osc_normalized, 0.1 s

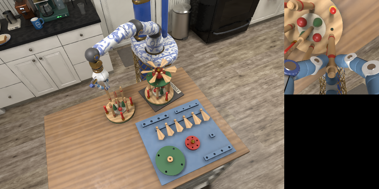R 404 -489 216, 0 1 -100, -95 -30 0, 11, tips 0 -14 146, 12 7 146, -12 7 146. Base. Camera 1169 -486 1033, -59 17 -79, 38 92 -8

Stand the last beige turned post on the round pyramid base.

[0.001, -0.005, -0.052, -0.008, -0.002, -0.011, 1.00, 0.000, 0.000, 0.000, 0.000, 0.000, 0.000, 0.000, 0.000, 0.000, 0.000, 0.000, 0.000]
